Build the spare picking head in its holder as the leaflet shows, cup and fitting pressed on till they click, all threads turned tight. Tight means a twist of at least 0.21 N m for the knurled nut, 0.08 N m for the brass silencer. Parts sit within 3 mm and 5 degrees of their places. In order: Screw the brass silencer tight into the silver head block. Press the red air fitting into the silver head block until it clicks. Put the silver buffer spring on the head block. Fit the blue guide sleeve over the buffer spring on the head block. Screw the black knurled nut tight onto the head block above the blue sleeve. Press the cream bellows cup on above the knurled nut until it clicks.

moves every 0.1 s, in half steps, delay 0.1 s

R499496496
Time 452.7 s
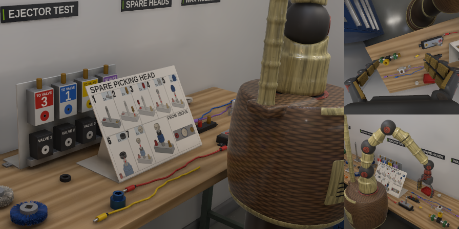C519 R617591720500600499419500441132e603453641

B495500500
B483500500
B471500500
B467500500
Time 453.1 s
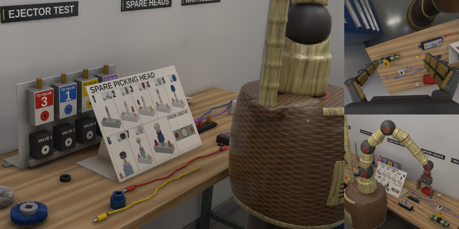C519 R620592715500600499419499441132e607453636

B475500500
hold
hold
hold
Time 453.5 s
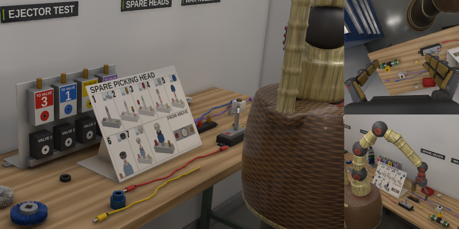C519 R626590707499600500419499441132e611453631

hold
hold
hold
hold
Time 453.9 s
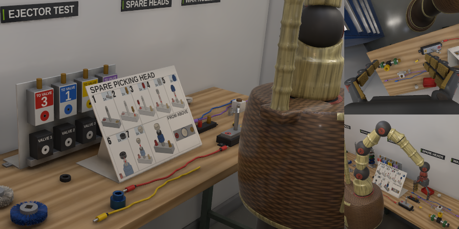C519 R624591709500600499419500441132e611453631

hold
R496500503
hold
R493498497500500500460
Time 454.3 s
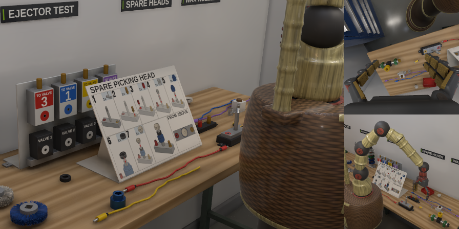C519 R624592710500600499419499441132e611454632

R481500493500496500460
R463506493502494500460
R439512495502494500500
R421518497500494500500
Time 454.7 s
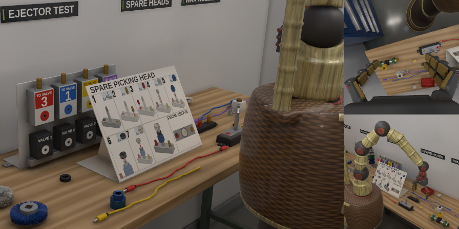C519 R616593709500600500421500439128e608454632

R409522499500492502460
R403524498500492502460
R402524496500492502460
R402524496500492502460
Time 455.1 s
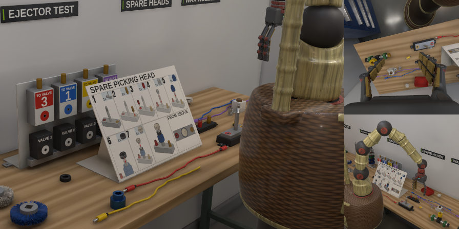C519 R596599710501600499425500434095e600456635

R402524496500492502460
R401524498500490502460
R401524498500490502460
R401524498500492502467
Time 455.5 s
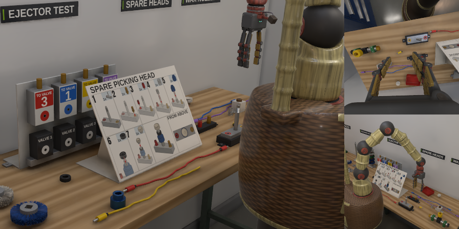C519 R575605710501600499429500429058e590460640

R403524498500492502500
R407524497500492502500
R415522496500492502500
R429520498501494504500
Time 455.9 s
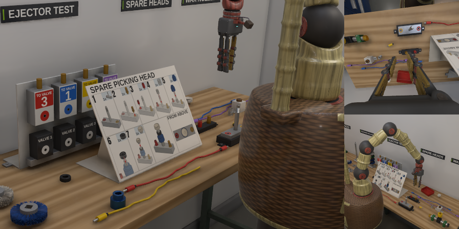C519 R557610710501600499433500426034e582463643

R449516499501494504500
R469512498500494502500
R486508498
R494504499
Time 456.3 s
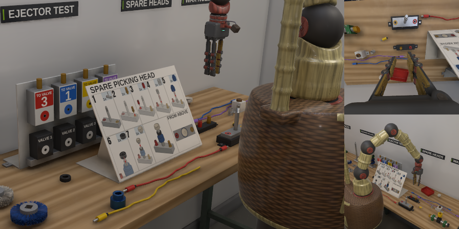C519 R547615710501600499436500423034e575467645

hold
hold
R502498498
R502498498
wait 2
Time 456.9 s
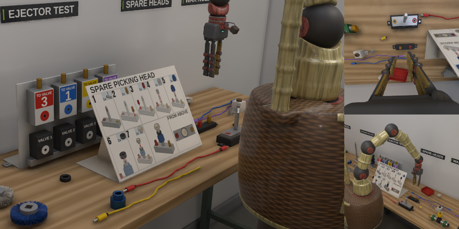C519 R546615710500600499436499423034e575467646

R504494497
hold
hold
R502496498
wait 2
R502502498
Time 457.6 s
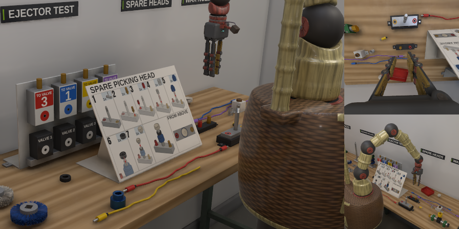C519 R547615710500600499436499423034e575467645

R502512498e495520507
R502526498e497534505
R502538498e495546507
R500546498e494550511
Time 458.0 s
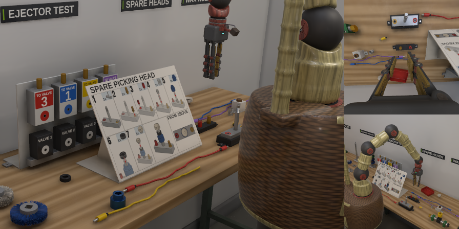C519 R547618710500600499436499423034e575470646

R502544498e493548509
R502538498e495544507
R502532498e497540505
R502530498e497540505
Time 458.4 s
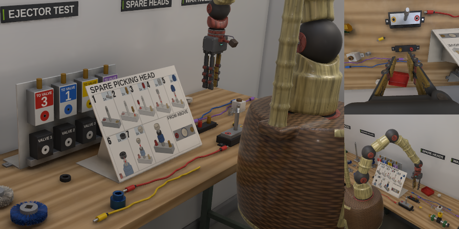C519 R547628710500600499436499423034e575480646

R502530498e497540505
R502530500e497540505
R500534500e497542507
R500536498e495542507
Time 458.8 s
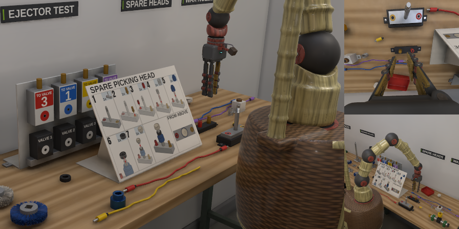C519 R547635710500600499436499423034e575487646

R502532498e497540505
R502530498e497540505
R502532498e497540505
R502532498e497540505
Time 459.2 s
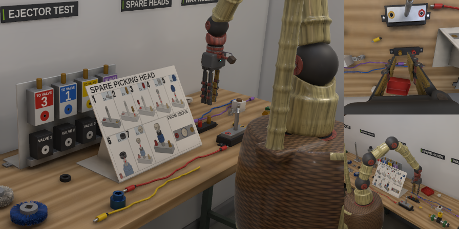C519 R547644710500600499436499423034e575497646

R502528498e498538502
R502516500e500530498
hold
hold
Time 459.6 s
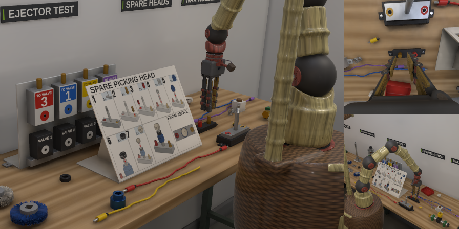C519 R547650710500600499436499423034e575502645

hold
R500500498
hold
R502502498
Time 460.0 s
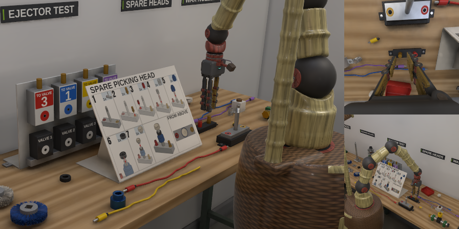C519 R547649710500600499436499423034e575502646

R504514501
R505528503
R505540505
R505542503
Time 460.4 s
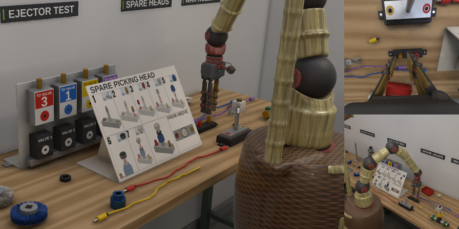C519 R547654711500600499436499423034e574506649

R504534501
R502522498
R501512496
R502504498
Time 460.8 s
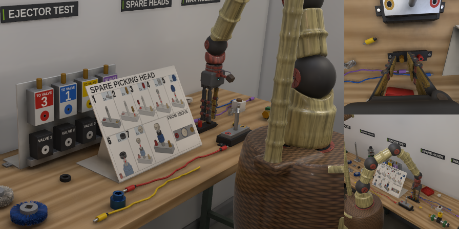C519 R547661711500600499436499423034e573509652

hold
hold
R500498498502500500466
hold
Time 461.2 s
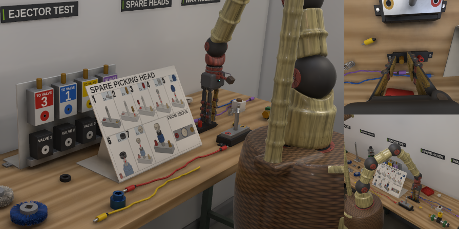C519 R548662711500600499436499423034e573509652

R500498498500500500500
hold
R502496500
hold
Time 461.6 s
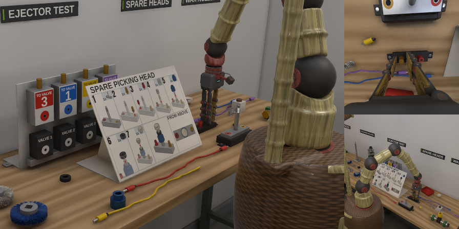C519 R547662711500600499436500423023e573509652

hold
hold
hold
hold
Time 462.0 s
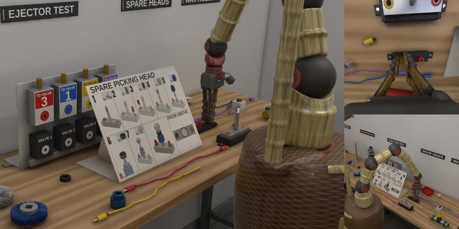C519 R548662711500600499436500423014e573509652

hold
R502486498
R502472498
R516464498
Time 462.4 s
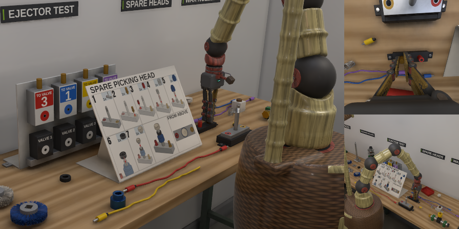C519 R548661711500600499436500423013e573509652

R534466499
R563472499
R584478496
R592482478
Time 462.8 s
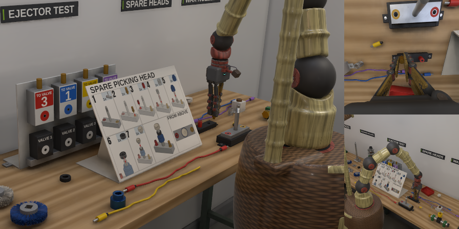C519 R554655711500600499436500423013e578504648

R589482459
R572484441
R555488431500498498500
R536494440
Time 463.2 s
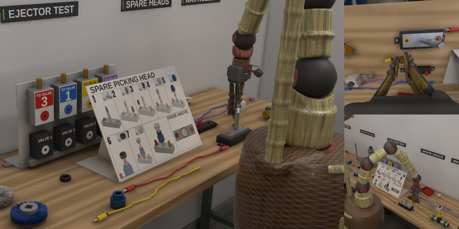C519 R574651702499600500436499423013e590497640

R524500458
R513506476
R505506491
R502502498
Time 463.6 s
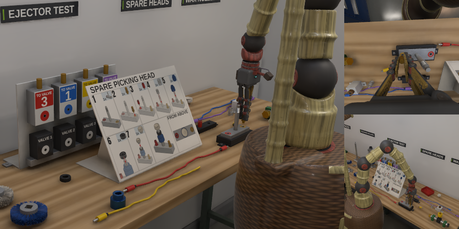C519 R578652694500600499437500423013e591495637

hold
hold
hold
hold
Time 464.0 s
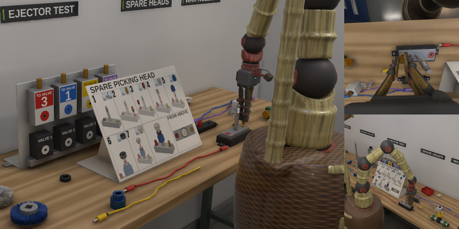C519 R579652694500600499437499423013e591496638

hold
hold
hold
R500498498
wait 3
R499498496
R499500494
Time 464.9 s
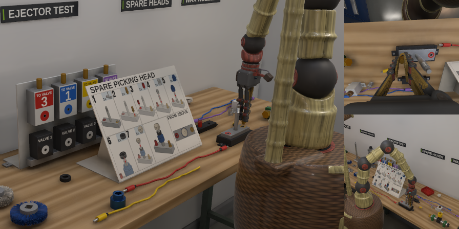C519 R578653694500600499437499423013e591496638

R497504490
R497506492
R499508496
R502508498
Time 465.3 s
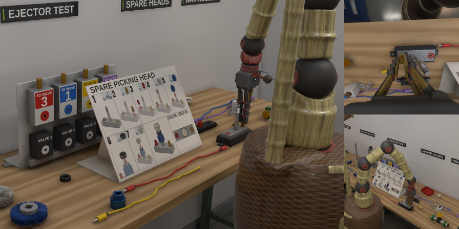C519 R578655693500600499437500422013e590497639

R502508498
R501508496
R499504496
hold
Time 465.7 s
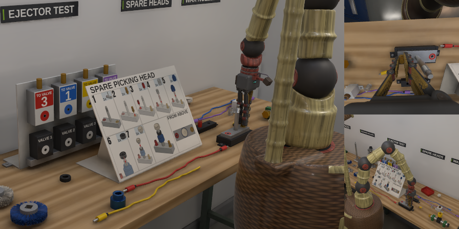C519 R578656693500600499437500423013e590497640

hold
R499500496500544500500
R499500496500588500500
R499500496500606502500
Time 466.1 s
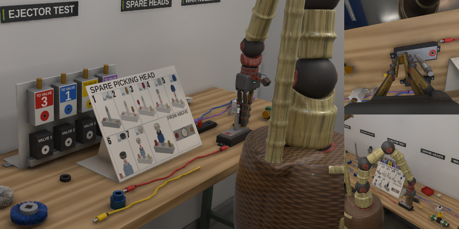C519 R578656693500600499416500445013e590498640

R499500496500608502500
R499500496500610502500
R497498496500610502500
R497498496500608502500
